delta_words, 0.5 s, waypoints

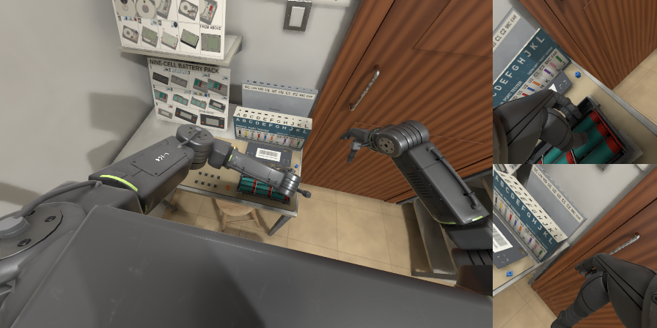R 355 480 341, 0 100 0, 7 0 100, 81, tips 13 -10 103, 18 89 104, 3 89 105, -11 90 102, -24 88 86. L 148 649 269, -7 99 -11, -25 -12 -96, 21, tips 13 -21 104, 20 -56 105, 6 -54 105, -8 -35 47, -18 -35 43. Base. Head 12 60. Camera 695, 0 87 50, 100 0 0

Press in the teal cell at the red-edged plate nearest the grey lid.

R right 0 L up 4 away 1 open 1t500499500i500498500m499498500r500501505l500502504 B500500500
